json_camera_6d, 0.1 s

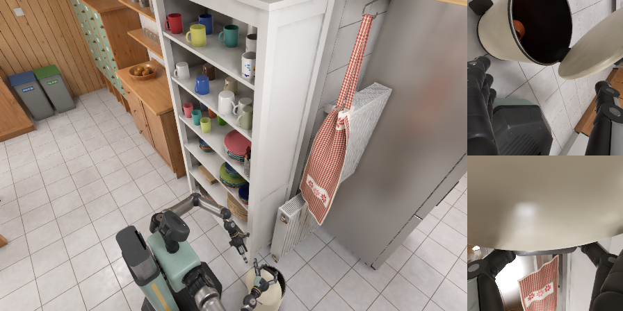R 224 699 1605, 57 -49 66, -82 -39 43, 58, tips 0 -40 145, 23 103 129, 0 36 146, -23 103 129. L 72 673 1759, 43 90 8, 9 4 -100, 126, tips 0 76 145, 23 -74 147, 0 -74 146, -23 -74 146. Camera 2205, -1 -72 -70
{"right": {"position": [0.224, 0.699, 1.605], "rotation": [-0.047, 0.785, 0.618, -0.818, -0.385, 0.428], "gripper": 0.058, "thumb": [0.000, -0.040, 0.145], "index": [0.023, 0.103, 0.129], "middle": [0.000, 0.036, 0.146], "ring": [-0.023, 0.103, 0.129]}, "left": {"position": [0.072, 0.673, 1.759], "rotation": [0.900, -0.432, 0.060, 0.087, 0.044, -0.995], "gripper": 0.126, "thumb": [0.000, 0.076, 0.145], "index": [0.023, -0.074, 0.147], "middle": [0.000, -0.074, 0.146], "ring": [-0.023, -0.074, 0.146]}}

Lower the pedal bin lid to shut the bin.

{"right": {"position": [0.243, 0.694, 1.641], "rotation": [-0.137, 0.848, 0.512, -0.819, -0.387, 0.423], "gripper": 0.043, "thumb": [0.000, -0.035, 0.145], "index": [0.023, 0.103, 0.129], "middle": [0.000, 0.037, 0.146], "ring": [-0.023, 0.103, 0.129]}, "left": {"position": [0.065, 0.667, 1.764], "rotation": [0.902, -0.427, 0.060, 0.086, 0.043, -0.995], "gripper": 0.126, "thumb": [0.000, 0.075, 0.145], "index": [0.023, -0.074, 0.147], "middle": [0.000, -0.074, 0.147], "ring": [-0.023, -0.073, 0.147]}}
